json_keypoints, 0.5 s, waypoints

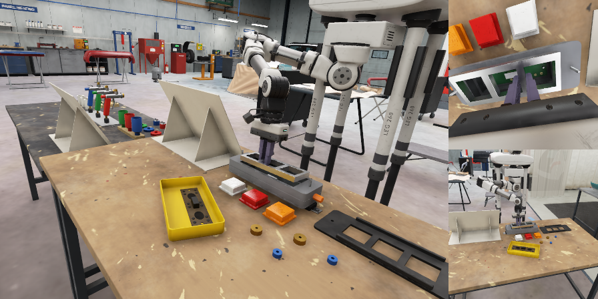R 603 -25 87, 8 3 -100, 2 -100 -3, 13. Base. Camera 1222 463 407, -63 -69 -36, -75 65 6
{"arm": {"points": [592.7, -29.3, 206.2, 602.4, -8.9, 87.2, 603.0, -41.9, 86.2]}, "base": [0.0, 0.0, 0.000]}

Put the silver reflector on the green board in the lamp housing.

{"arm": {"points": [591.6, -33.1, 200.1, 602.6, -14.3, 81.2, 603.1, -42.2, 80.1]}, "base": [0.6, -0.9, 0.000]}
